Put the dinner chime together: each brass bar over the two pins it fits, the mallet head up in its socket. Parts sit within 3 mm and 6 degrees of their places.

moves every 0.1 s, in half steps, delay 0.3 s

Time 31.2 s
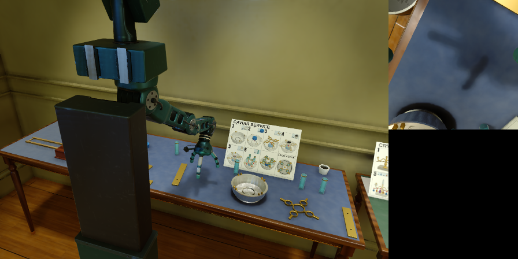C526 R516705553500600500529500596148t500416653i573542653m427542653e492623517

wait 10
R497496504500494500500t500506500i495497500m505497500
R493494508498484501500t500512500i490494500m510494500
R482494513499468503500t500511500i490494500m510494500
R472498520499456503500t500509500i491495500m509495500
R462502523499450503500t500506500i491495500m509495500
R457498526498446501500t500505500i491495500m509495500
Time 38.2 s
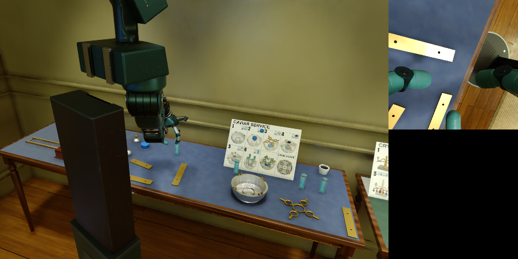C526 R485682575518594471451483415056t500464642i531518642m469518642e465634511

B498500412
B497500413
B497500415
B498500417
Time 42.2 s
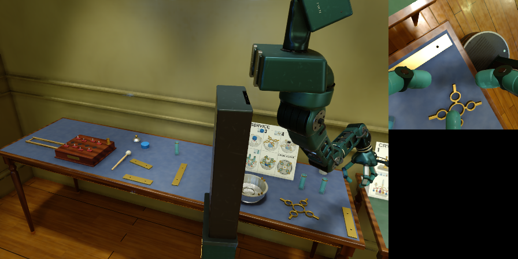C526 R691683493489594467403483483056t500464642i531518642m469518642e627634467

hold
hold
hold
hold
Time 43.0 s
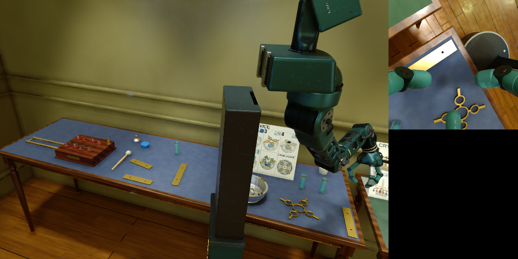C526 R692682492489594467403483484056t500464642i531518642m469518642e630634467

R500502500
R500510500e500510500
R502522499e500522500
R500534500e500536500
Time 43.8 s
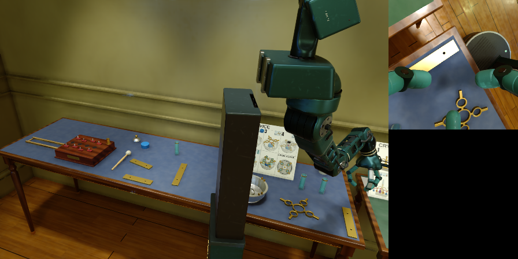C526 R692690492489594467403483483056t500464642i531518642m469518642e631640467

R500546500e500546500
R500546500e500546500
R500544500e500546500
R500544500e500546500
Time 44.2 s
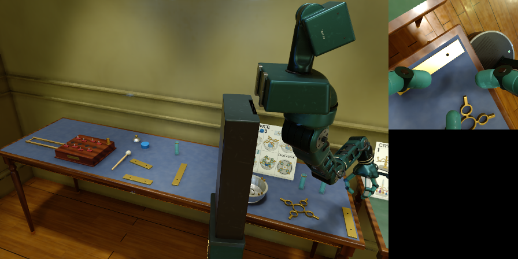C526 R692700492489594467403483484056t500464642i531518642m469518642e630650467

R500544500e500546500
R500544500e500544500
R500542500e500544500
R500544500e500544500
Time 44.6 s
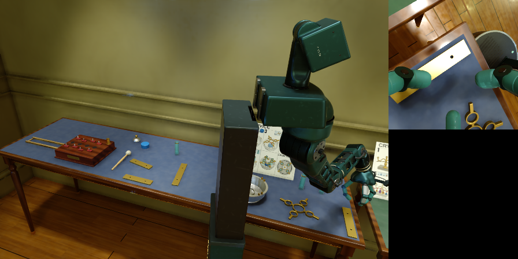C526 R692709492489594467403483484056t500464642i531518642m469518642e630659467

R500544500e500544500
R500542500e500544500
R500542500e500544500
R500542500e500544500
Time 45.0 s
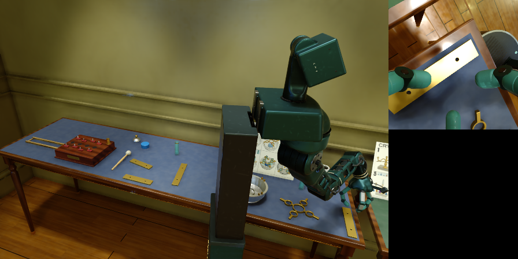C526 R692719492489594467403483484056t500464642i531518642m469518642e630668467

R500536500e500544500
R499524498e500536500
R500512500e500520500
hold
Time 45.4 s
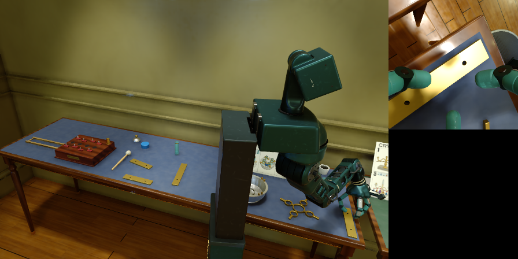C526 R692728493489594468403483483056t500464642i531518642m469518642e630677467

hold
R498514496
R497528495
R495538494
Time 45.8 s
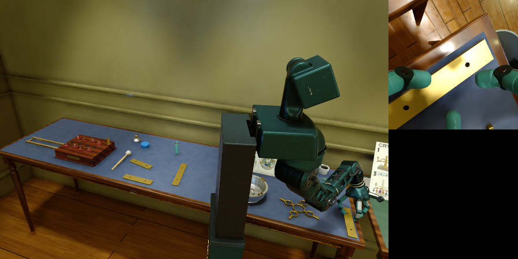C526 R692728493489594468403483483056t500464642i531518642m469518642e631680467

R496540496500502500500
R496536497
R500528500t500502498i498499496m502499496
R501522502t500509495i493496495m507496495
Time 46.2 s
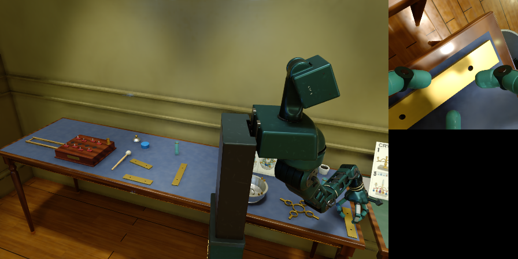C526 R691736491489594467403483484056t500464642i531518642m469518642e630681466

R501516502t500512495i490494495m510494495
R500512500i490494498m510494498
Rt500495503i492495499m498501500
R499508498t500493503
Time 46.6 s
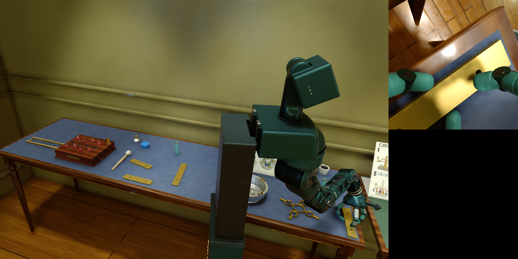C526 R691740492489594468403483484041t500472637i524514637m474515637e630681466

Rm501500499
Rt500502499i493496495m511494495
Rt500509495i486492489m519489489
Rt500515493i482490485m523487484
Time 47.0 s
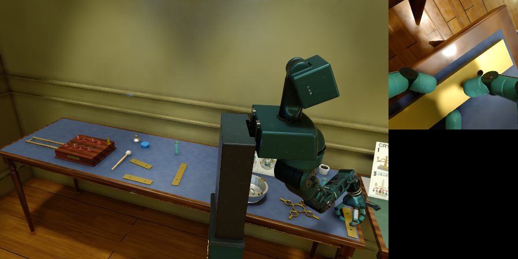C526 R691740492489594468403484484038t500470638i518510636m473516637e629681466

Ri488493490
Rt500517490i492495497m526485484
Ri497498502m526485483
hold
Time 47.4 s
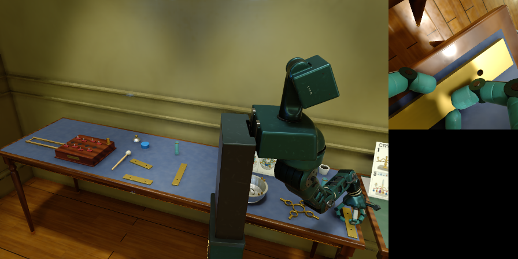C526 R691740492490594468403484484024t500470637i501501623m475515637e629682466

hold
R500504500
R500498500
R499492498
R500484500
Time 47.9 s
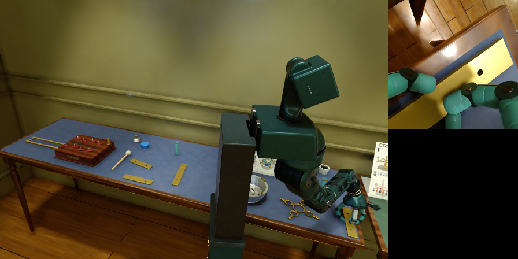C526 R691740492489594468403484484023t500471637i499499625m475515637e630681466

R500470504502504499500
R497456513505514497500
R490448529509528496500
R483448546512540496500
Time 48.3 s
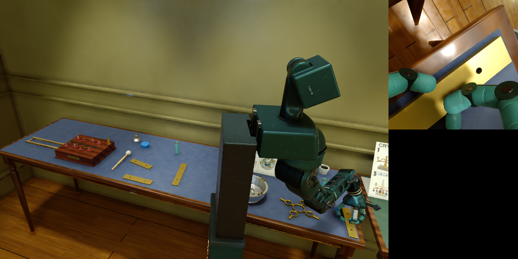C526 R691738492488594467403483485023t500470638i499499625m476514638e630681466

R478450560513548496500
R476456563513552496500
R473460567513552496500
R471460568514552497500
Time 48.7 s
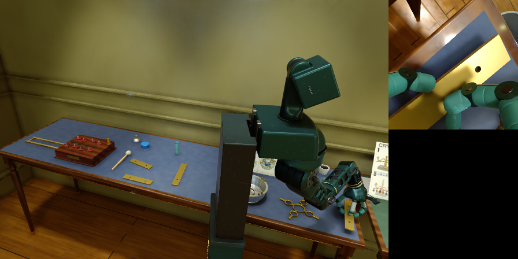C526 R689729499484596477401485506023t500469638i499499625m476514638e631677471

R471462568513552498500t500518488m523485482
R470462571513552498500m523485482
R468464571513552500500m523485482
R468464570513552500500m523485482
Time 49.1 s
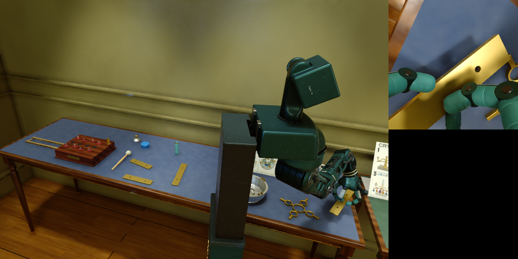C526 R683721513481598493410486541023t500469638i499499625m476514638e632669479

R467466568513552500500m523484482
R465466569514552502500m523484482
R463468570514552502500m523484482
R463468570513552503500m523484482
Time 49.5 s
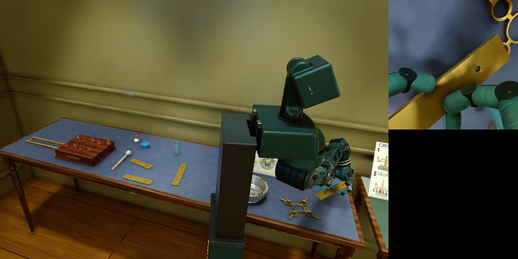C526 R676714529482598509431481569023t500469638i499499625m476514638e632659486

R462470568513550505500m522484482
R461468566515552504500m522484482
R460470562515552504500m522484481
R458470563513552505500m522484481
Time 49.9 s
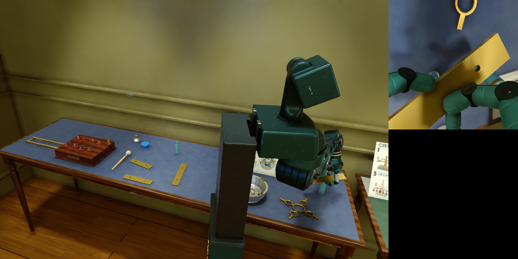C526 R668708546487596526465471589023t500469638i499499625m477513638e630649493

R457470562512550507500m522484481
R455470558512550507500m522484482
R455470554511552508500m522483482
R452470551510552511500m522483481
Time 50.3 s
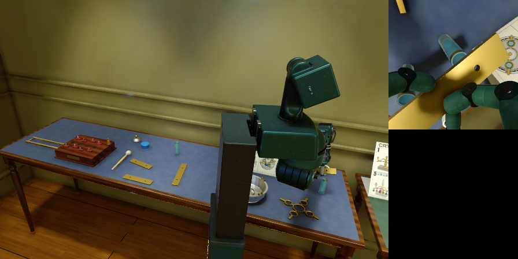C526 R659703559496592538501462592023t500469638i499499625m477513638e627643498

R449468545508552512500m521483481
R447470542505552511500m521483481
R444472536502552513500m521483482
R443474533502552513500m521483482
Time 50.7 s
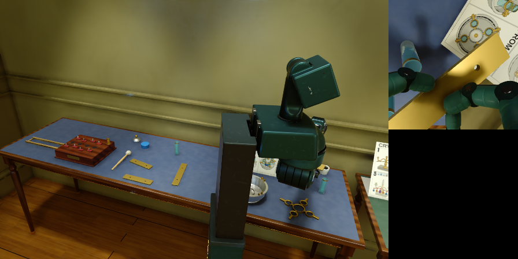C526 R651698569504590544532457584023t500468639i499499625m477513638e622640501

R440478528500552513500m521483481
R438482524500550513500m521483481
R436484519498550514500m521482481
R434488515498552514500m521482481
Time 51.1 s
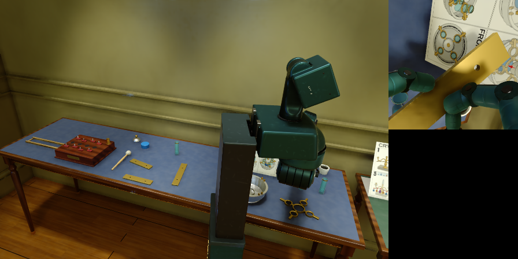C526 R639693577513590542565460565023t500469639i499499625m477513638e616639504

R432490511500552513500m521482481
R430494508500552513500m521482481
R431494505500552513500m520482481
R430494503502552513500m520482481
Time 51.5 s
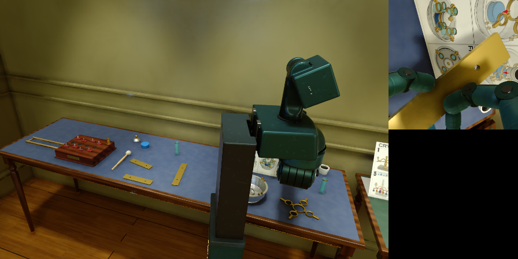C526 R624690582519592535589469533023t500468639i499499625m477513638e609644506

R429496502504552512500m520481481
R428498500505550511500m520481481
R437496500504546509500m520481481
R445498498504540509500m520481482
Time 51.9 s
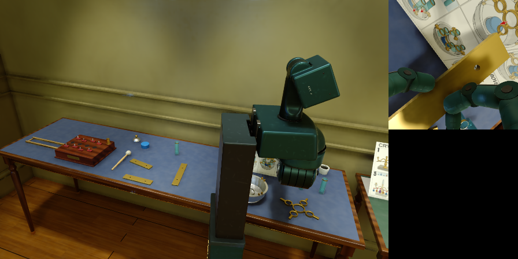C526 R610690583523593528597477497023t500469639i499499625m477513638e600653505

R463496498504530507500m520481482
R477496498503518505500m520481482
R492496497m520481482
Rm520481482
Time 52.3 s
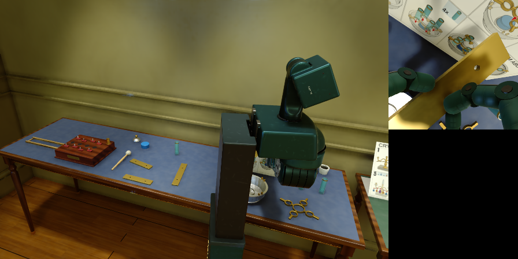C526 R599690583524594524593484468023t500469639i499499625m477513638e593660503

Rm519481482
Rm519481482
Rm519481482
Rm519480482
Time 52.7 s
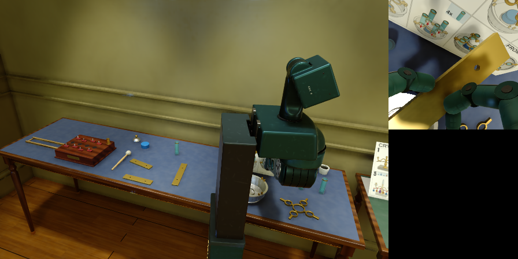C526 R598690583524594524593485465023t500469638i499499625m477513638e592660503

R499494498m519480482
Rm519480482
Rm519480482
Rm518480482
Rm518480482
Rm518480482
Rm518480482 B499500500
Rm518480482 B495500498
Rm518480482 B490500496
Rm518480483 B484500495
Rm518480483 B479500493
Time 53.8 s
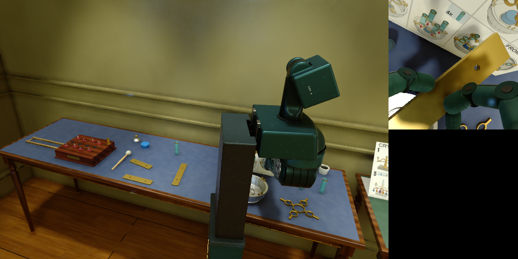C526 R597690583524594524593485465023t500469638i499499625m477513638e592660503

Rm517480483 B473500491
Rm517479483 B468500489
Rm517479483 B463500488
Rm517479483 B459501486
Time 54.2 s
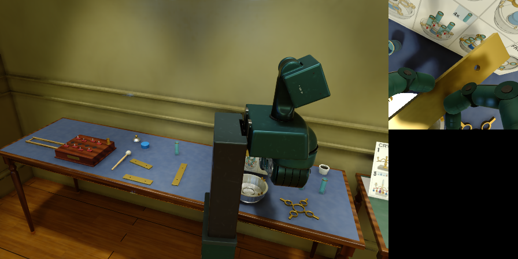C526 R592690583525594523592485463023t500469638i499499625m477513638e585660503

Rm517479483 B454501484
Rm517479483 B449501484
Rm517479483 B445501484
Rm516479483 B441501481
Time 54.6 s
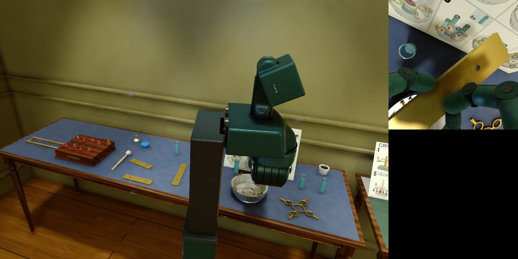C526 R582690583526594522590485460023t500469638i499499625m477513638e571660503

Rm516479483 B438501480
R499496498m516479483 B434501479
Rm516479483 B432502477
R499496498m516479483 B429502476
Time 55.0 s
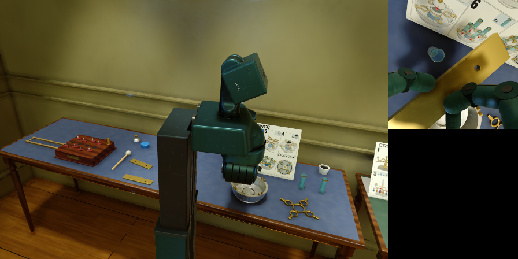C526 R565690584527594521588485455023t500469638i499499625m477513638e551660505

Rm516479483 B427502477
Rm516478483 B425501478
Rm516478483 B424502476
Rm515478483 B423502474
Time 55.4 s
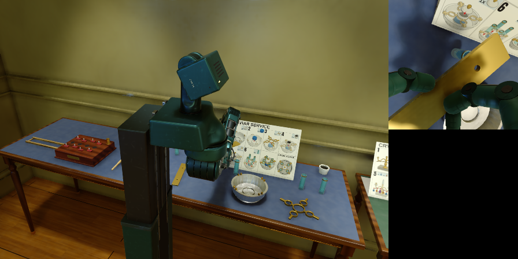C526 R547690586528594519585485449023t500469638i499499625m477513638e527660508

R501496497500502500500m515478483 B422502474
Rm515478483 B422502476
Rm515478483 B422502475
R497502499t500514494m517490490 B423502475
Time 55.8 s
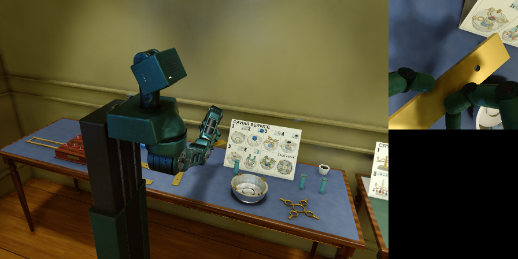C526 R524690590530594517580485442022t500469638i499499625m478513638e501660514

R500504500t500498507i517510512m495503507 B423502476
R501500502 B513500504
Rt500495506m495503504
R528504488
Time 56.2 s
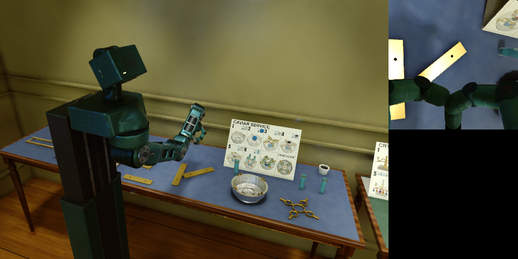C526 R504690596531594514575485436006t500486632i505503630m489507634e476660522

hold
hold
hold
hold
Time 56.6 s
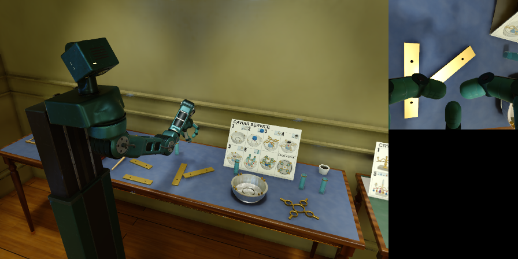C526 R508688595532593516578483439019t500482636i516509637m484509636e490661516

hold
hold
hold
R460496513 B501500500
